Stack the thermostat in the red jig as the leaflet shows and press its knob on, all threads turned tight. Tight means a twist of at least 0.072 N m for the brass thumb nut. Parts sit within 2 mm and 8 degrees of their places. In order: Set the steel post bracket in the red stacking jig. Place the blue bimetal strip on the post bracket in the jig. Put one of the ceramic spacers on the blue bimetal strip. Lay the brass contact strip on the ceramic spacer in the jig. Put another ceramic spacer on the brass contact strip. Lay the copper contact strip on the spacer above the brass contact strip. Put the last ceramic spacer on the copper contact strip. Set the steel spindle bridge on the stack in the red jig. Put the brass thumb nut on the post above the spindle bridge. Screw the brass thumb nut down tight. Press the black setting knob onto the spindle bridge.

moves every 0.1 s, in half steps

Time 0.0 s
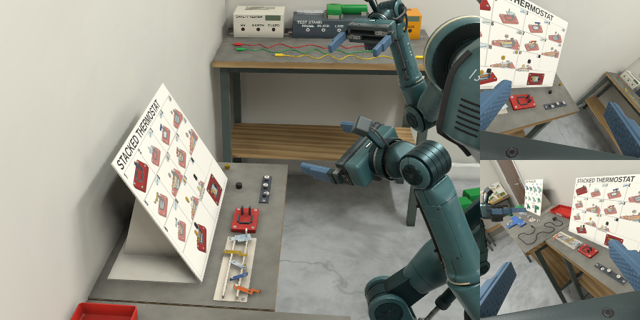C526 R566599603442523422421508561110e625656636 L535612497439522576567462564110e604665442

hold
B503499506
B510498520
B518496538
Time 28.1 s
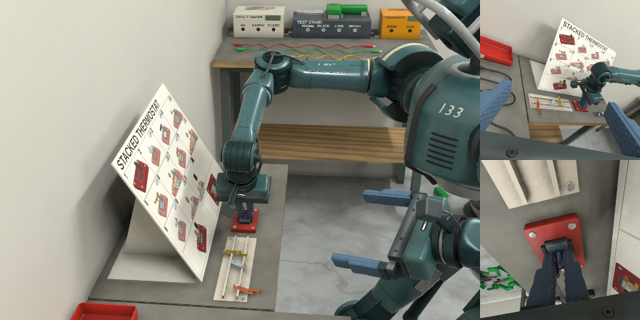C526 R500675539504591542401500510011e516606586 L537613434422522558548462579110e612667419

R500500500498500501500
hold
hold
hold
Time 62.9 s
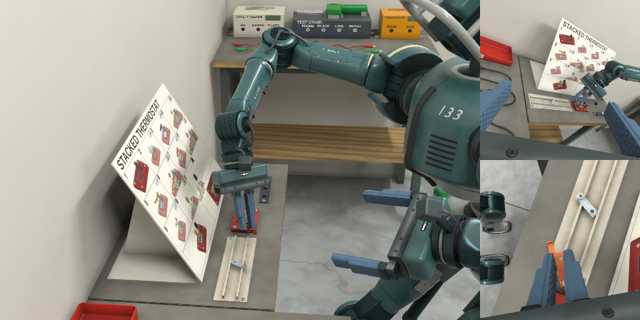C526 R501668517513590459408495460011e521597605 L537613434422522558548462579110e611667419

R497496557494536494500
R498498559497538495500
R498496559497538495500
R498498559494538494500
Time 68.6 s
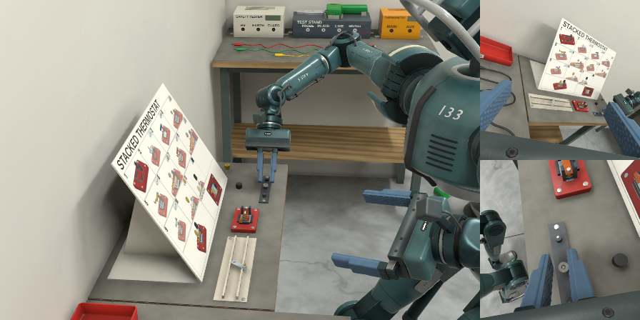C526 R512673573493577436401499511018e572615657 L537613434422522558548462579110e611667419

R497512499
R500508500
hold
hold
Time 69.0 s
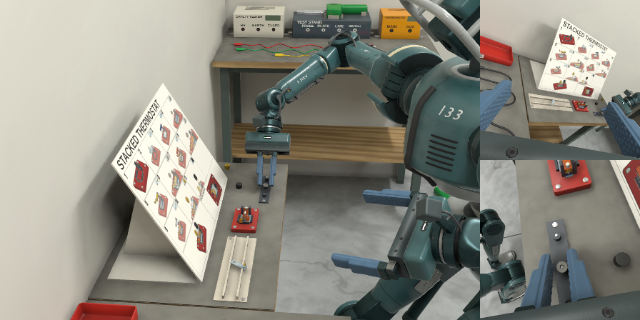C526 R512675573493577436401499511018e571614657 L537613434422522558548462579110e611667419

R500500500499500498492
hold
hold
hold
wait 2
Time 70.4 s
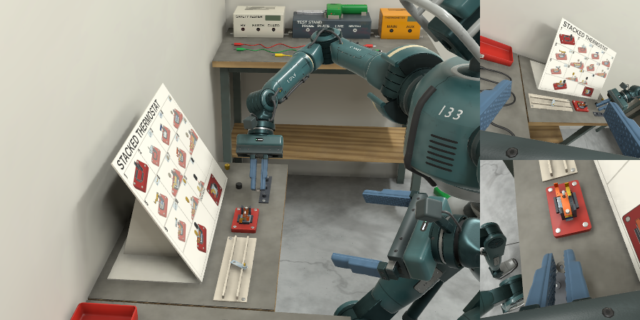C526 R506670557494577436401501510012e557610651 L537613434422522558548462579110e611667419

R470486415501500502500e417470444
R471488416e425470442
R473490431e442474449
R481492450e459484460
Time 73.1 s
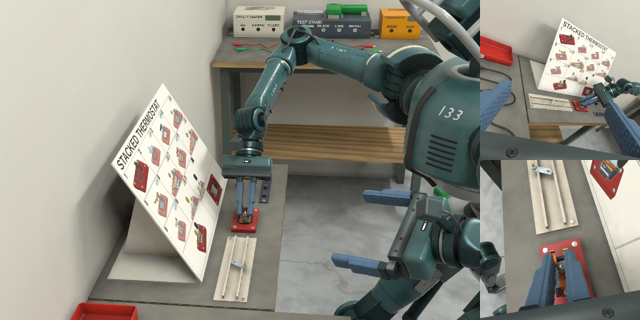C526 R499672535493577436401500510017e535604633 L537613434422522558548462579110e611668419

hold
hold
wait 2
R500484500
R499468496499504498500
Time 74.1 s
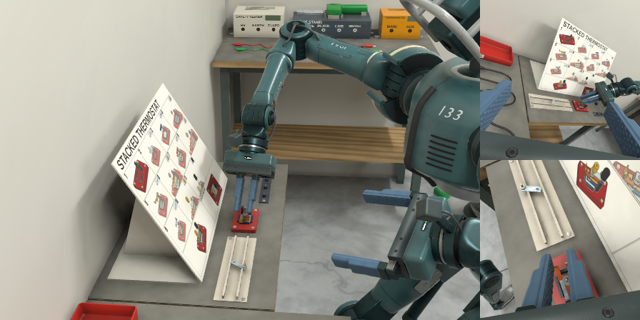C526 R498668531482578440405502531017e534600630 L537613434422522558548462579110e611667419

R493502476501538497500e482498476
R493502476501538497500
R493502476501538497500
R493502476502538496500
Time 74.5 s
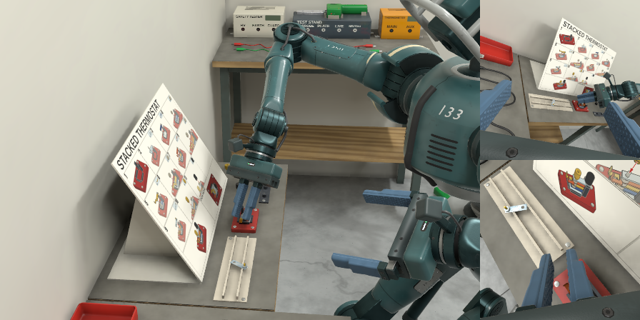C526 R497668525468579447417503556017e530600625 L537613434422522558548462579110e611667419

R493502476502538496500
R493502476501538497503e475504454
R494502477501538497500e476500453
R494502477501538497500e477502451
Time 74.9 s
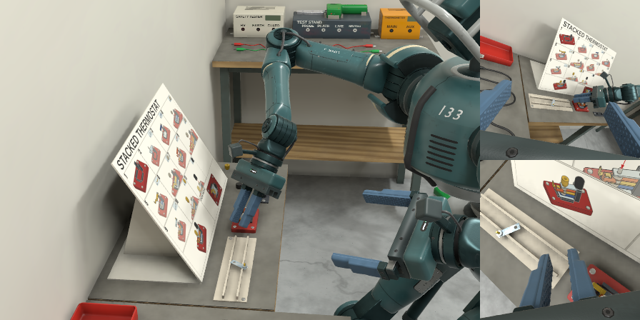C526 R496669521458580457433504574020e524601615 L537613434422522558548462579110e611667419

R494502477501538497500e477504448
R496502479501538497500e479502447
R496502479501538497500e481502438
R496504479502538496500e482504437
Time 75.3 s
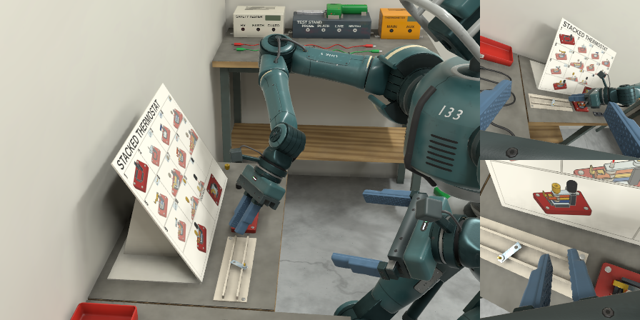C526 R494669516449581473460505591020e520601604 L537613434422522558548462579110e611667419

R497504478501538494500e486502435
R497504478501536494500
R496502479501536497500
R497502478501538497500
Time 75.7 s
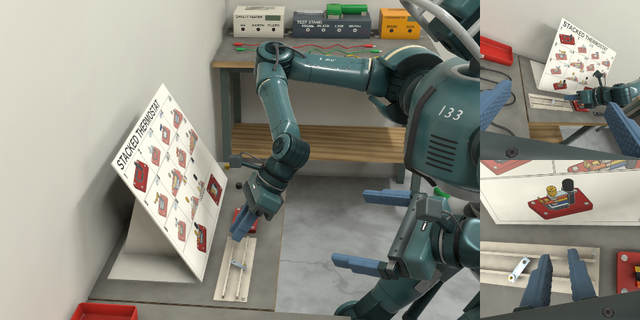C526 R494670511446583488487505599020e517602591 L537613434422522558548462579110e611668419

R498502479502538496500
R500502478502536496503
R498504479502536499500
R497504478502536499500
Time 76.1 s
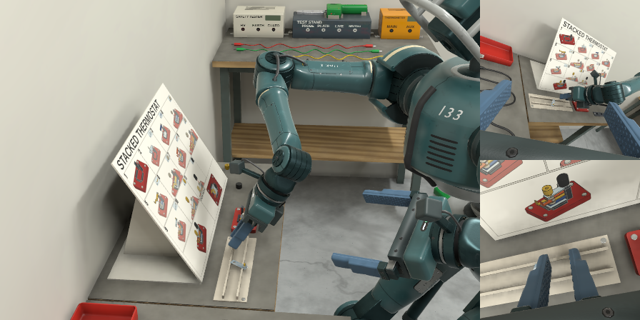C526 R493671506447585504514504599023e517604578 L537613434422522558548462579110e611667419

R499502477502536496500
R500502478502538496500
R501502480501538497500
R502502477501536497500
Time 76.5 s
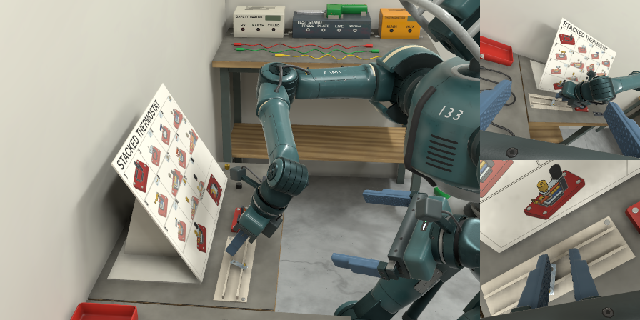C526 R493671502453586519541502591023e518607566 L537613434422522558548462579110e611667419

R502502477501534497500
R501502480501532497500
R503502486501526497500
R501502490502516499500
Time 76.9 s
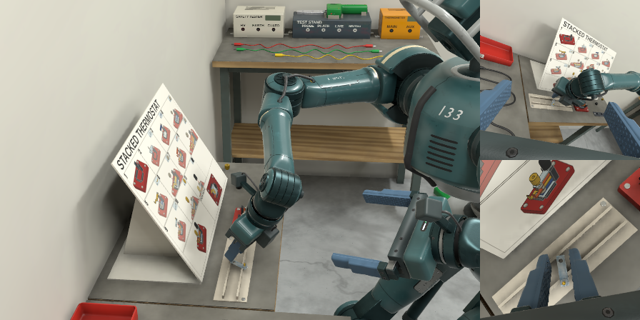C526 R494672498460587530560500580023e521609556 L537613434422522558548462579110e611667419

R499500496500508500500
R499500498
hold
hold
R500510500500500500494
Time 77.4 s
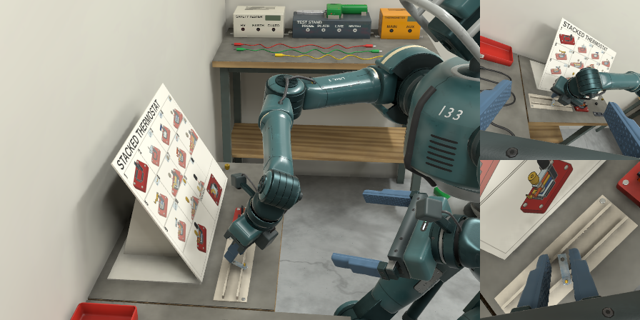C526 R494672497461587530562500579023e521610554 L537613434422522558548462579110e611667419

R501520502500500500492
R501522502
R500516500
R500510500
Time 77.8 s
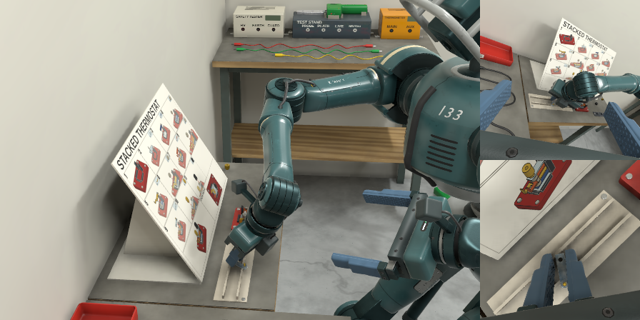C526 R494676498461587530562500579015e521612554 L537613434422522558548462579110e611668419

hold
hold
R500500500500500500495
hold
hold
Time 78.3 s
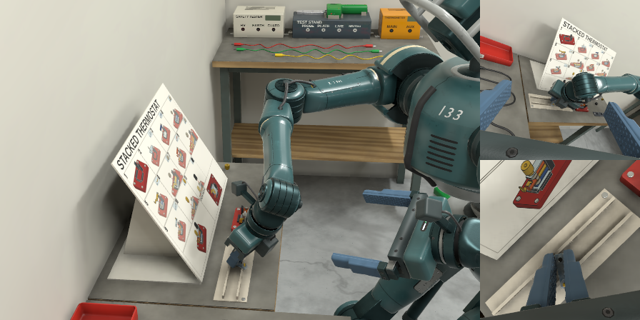C526 R494676498460587530562500579011e521612554 L537613434422522558548462579110e611668419

hold
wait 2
R501482502500498500500
R501468504500494500500
R499472513500482500500e491474523
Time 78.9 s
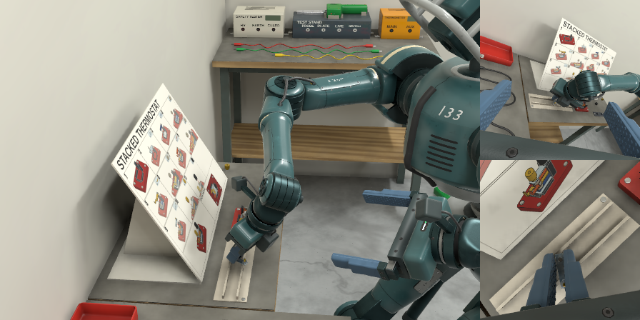C526 R494674498460587530561500580011e521610555 L537613434422522558548462579110e611667419

R499490520502470499500e488478539
R499496524500464500500e486484550
R499498524500462500500e487482557
R499496524500462500500e489486555
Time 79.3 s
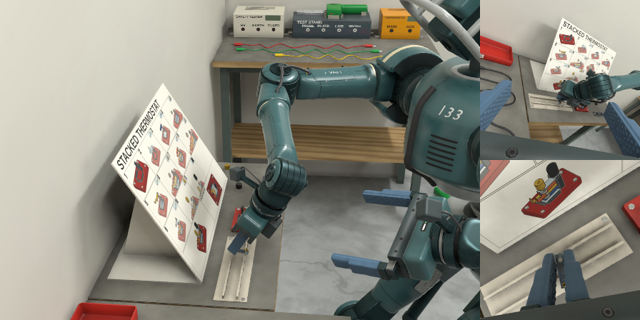C526 R494671503454586519538500592011e518606565 L537613434422522558548462579110e611668419

R501498526502462499500e491488559
R501498526500462500500
R501498526500462500500
R502498525500462500500
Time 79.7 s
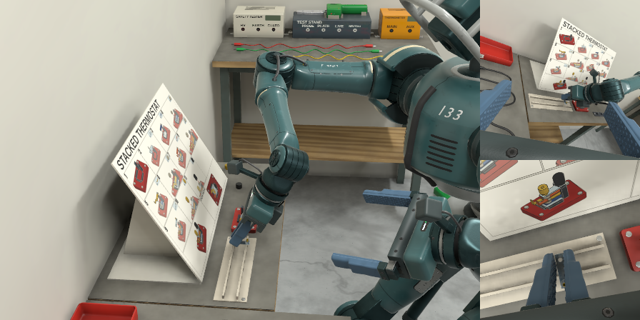C526 R494670508450586505511500599011e517603578 L537613434422522558548462579110e611668419

R502498525500462500500
R502496525500462500500
R502496525502462499500
R503498527502462499500
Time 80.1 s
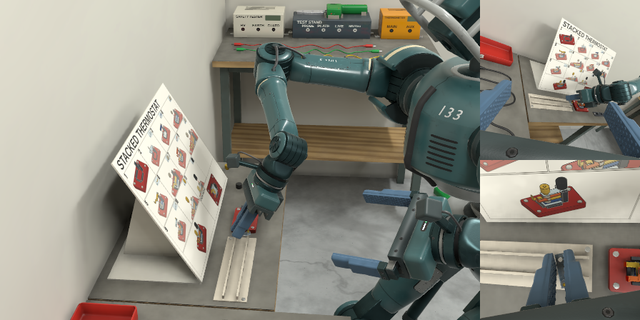C526 R494670514451586491482500598011e517602591 L537613434422522558548462579110e611667419

R503498527500462500500
R503498527500460500500
R505498526499460498500e517494561
R505498526499462498500e519492557
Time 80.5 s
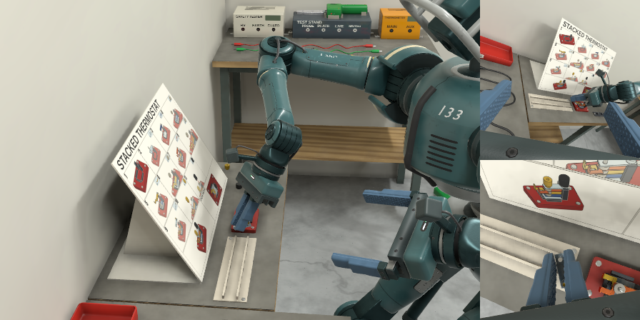C526 R495669519456587477454500589011e520602604 L537613434422522558548462579110e611667419

R505496526500462500500
R504498528500462500500
R504498528500462500500
R506498527500462500500
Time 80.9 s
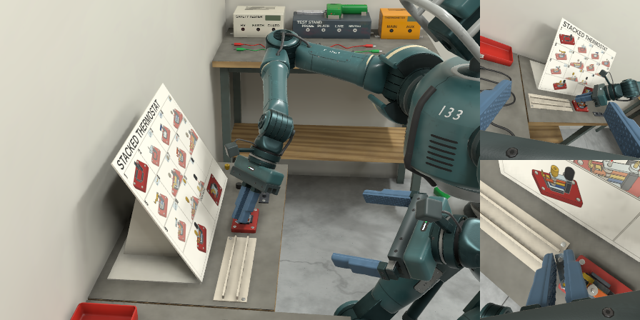C526 R496669525464586465431500572011e525601616 L537613434422522558548462579110e611667419

R506498527500460500500
R506498527502460499500
R506498527502462499500
R506496527500462500500
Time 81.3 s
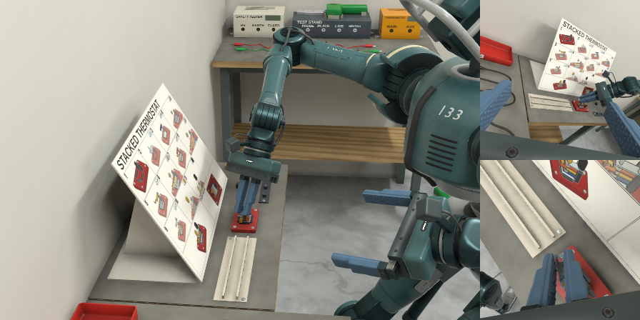C526 R498668531475587457413500550011e530602625 L537613434422522558548462579110e611667419

R506496530500460500500
R507498529500460500500e519502526
R506500527500462500500
R507498524500466500500
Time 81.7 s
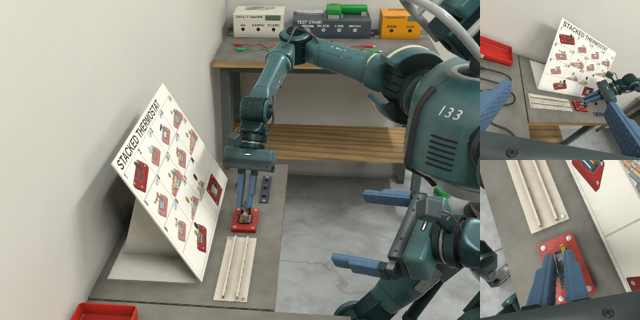C526 R499668537489587451403500523011e534603631 L537613434422522558548462579110e611668419

R506498520500474500500
R503500512501484502500
hold
hold
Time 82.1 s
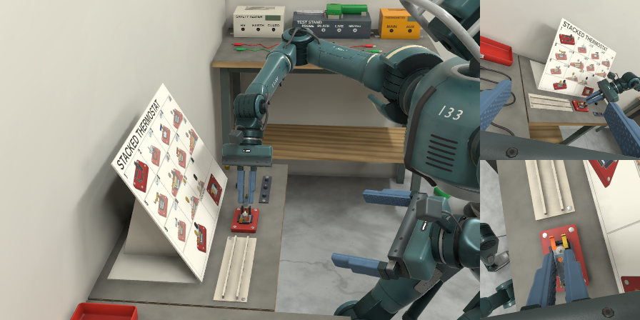C526 R500667540494587450401500510011e535605633 L537613434422522558548462579110e611667419

hold
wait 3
R498500494
R498502487
R497506485
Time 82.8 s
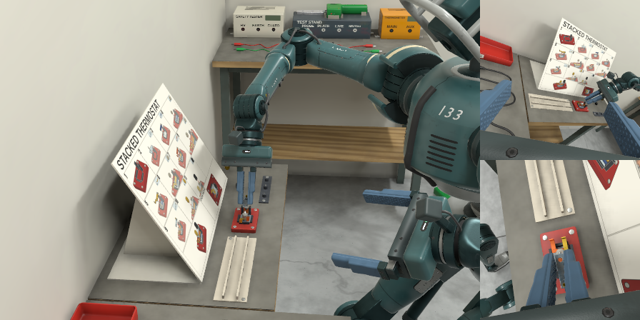C526 R500668538494587450401500510011e535605632 L537613434422522558548462579110e611667419

R498506489
R498506494
R501508497
R500510500
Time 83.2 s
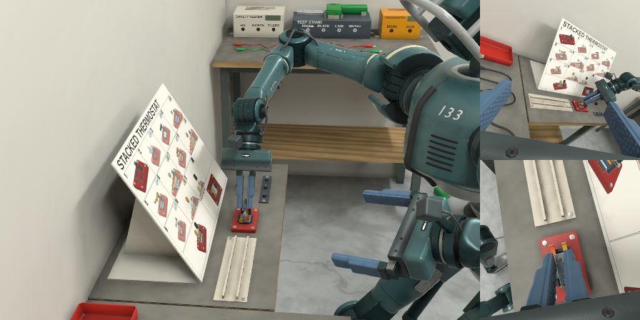C526 R499669537494587450401499510011e533605631 L537613434422522558548462579110e611667419

R500510500
R500510500
R500510500
R500506500
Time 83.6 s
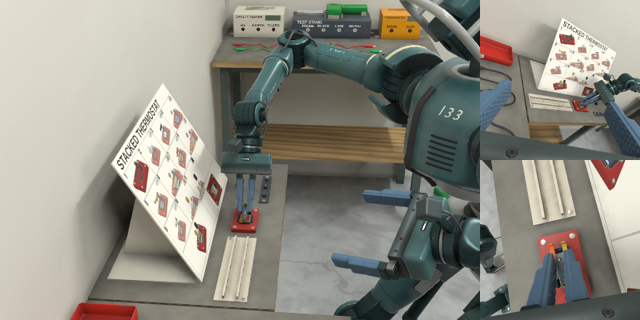C526 R499671537494587450401500510011e533606630 L537613434422522558548462579110e611667419

R500504500
hold
hold
hold
R500498500499500498504
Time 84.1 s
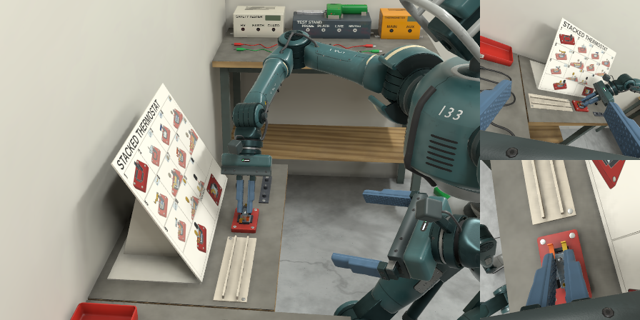C526 R499672537494587450401500510011e533606630 L537613434422522558548462579110e611667419

hold
R500500500500500500500
hold
hold
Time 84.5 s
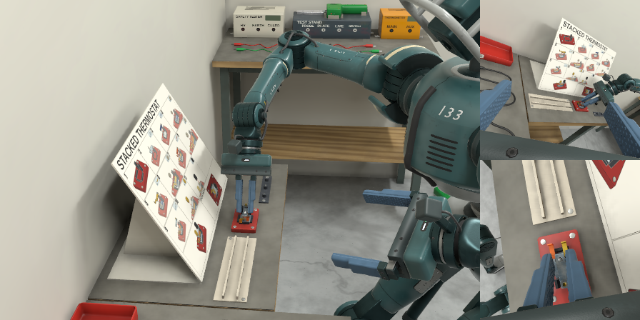C526 R499672537495587450401500510015e533606630 L537613434422522558548462579110e611667419

hold
R501482502
R498466508502500499508
R493458536509500499500
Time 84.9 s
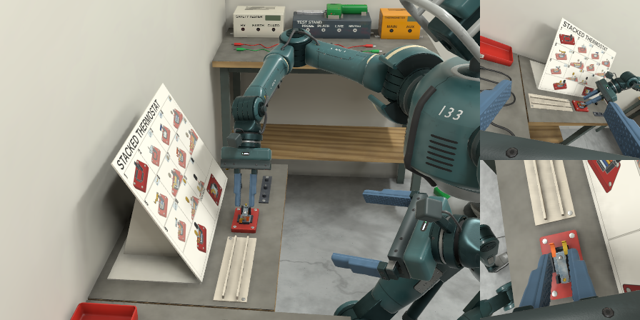C526 R499667538495587451401500510023e534605631 L537613434422522558548462579110e611667419

R488462568516500499506
R484474592521500498500e531488532
R482488603522500497500e534488533
R481498609524500496500
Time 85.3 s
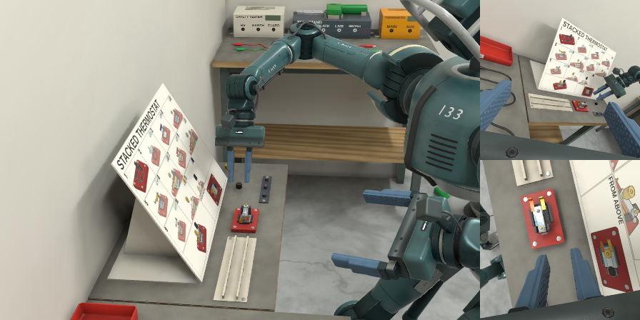C526 R496662558496593465401500510026e540602638 L537613434422522558548462579110e611667419

R479502610526500495500
R479504610527500497500
R481504609527500497500
R481508609525500498500
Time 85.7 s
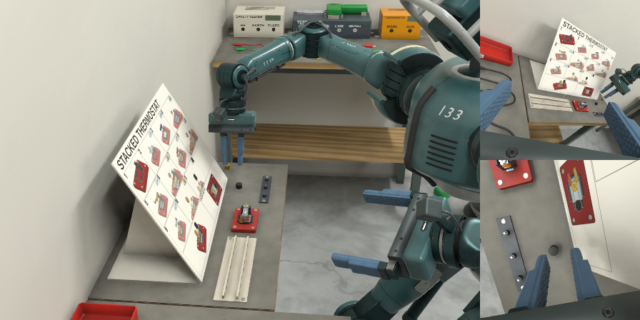C526 R492663581498598482401500510026e546603643 L537613434422522558548462579110e611667419

R481514609525500498500
R482532599522500497500e510504508
R485548582521500498500
R490544557514500500500
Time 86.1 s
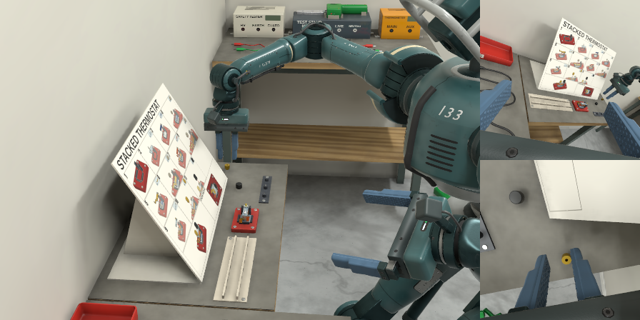C526 R488670600500600497401500510026e549605645 L537613434422522558548462579110e611668419

R496530537509500499500
R498516518
R499506506503500501500
hold
